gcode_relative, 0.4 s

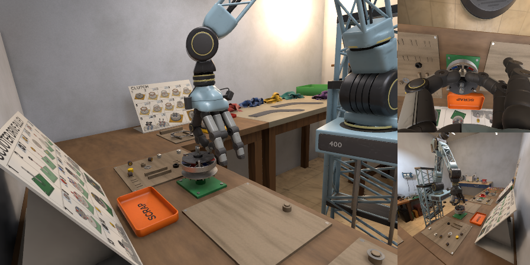R 504 -282 102, 0 0 -100, 14 99 0, 8, tips 0 -19 158, 30 95 176, 0 12 160, -30 96 176. Base. Camera 950 187 321, -64 -73 -26, -73 67 -9

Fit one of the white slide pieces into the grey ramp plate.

G91 G1 X0.1 Y-0.1 Z-2.9 A0.0 B0.0 C0.0 S0.0
